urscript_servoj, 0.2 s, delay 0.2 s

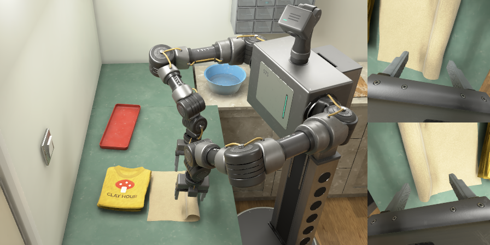R joints 91 13 -110 119 -65 -21 122, 437 -63 72, 18 15 -97, 93 -35 12, 84. L joints 98 16 -121 105 -47 -2 66, 488 72 71, 4 -23 -97, -93 35 -12, 84. Torso joints 773. Base. Camera 877 1001 1233, -29 -72 -63, -93 37 0
servoj([1.5938, 0.2353, -1.9227, 2.0761, -1.1427, -0.3620, 2.1351]) # right
rq_move(59) # right
servoj([1.7054, 0.2791, -2.1044, 1.8413, -0.8242, -0.0296, 1.1485]) # left
rq_move(61) # left
set_torso([0.773])
set_base([0.000, 0.000, 0.0000])

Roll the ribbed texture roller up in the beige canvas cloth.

servoj([1.6101, 0.1603, -1.9492, 2.1428, -1.2119, -0.4569, 2.2814]) # right
servoj([1.7053, 0.3219, -2.1040, 1.9565, -0.8010, -0.1770, 1.1710]) # left
set_base([0.000, 0.000, -0.0001])
